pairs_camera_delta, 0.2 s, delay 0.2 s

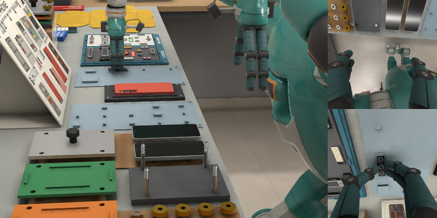R -143 -139 1676, -1 93 38, 9 38 -92, 12, tips 0 -15 145, 12 14 146, -12 14 146. L 159 -76 1050, -1 92 38, -11 -38 92, 126, tips 0 75 145, 12 -74 147, -12 -74 147. Base. Camera 526, 1 -93 -38

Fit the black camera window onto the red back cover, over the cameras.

R: position x=+0 y=+1 z=+0 grip=-7 thumb thumb_x=+0 thumb_y=+4 thumb_z=+0 index index_x=+0 index_y=-4 index_z=+0 middle middle_x=+0 middle_y=-4 middle_z=+0 | L: position x=+0 y=+0 z=+0 | base forward=+0 left=+0 turn_left=+0.0
